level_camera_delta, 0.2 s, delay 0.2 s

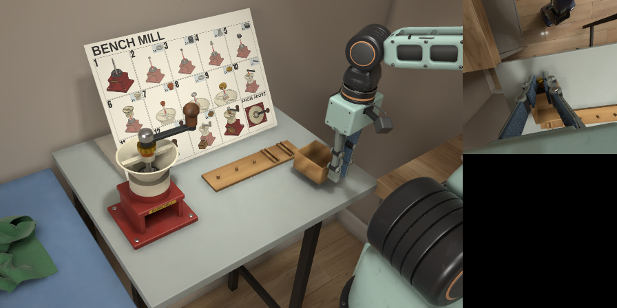R 257 619 745, 0 100 0, -75 0 -66, 16. Base. Camera 679, 3 62 79, 100 -5 0

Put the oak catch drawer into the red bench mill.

R430497441500503500493 B500500500
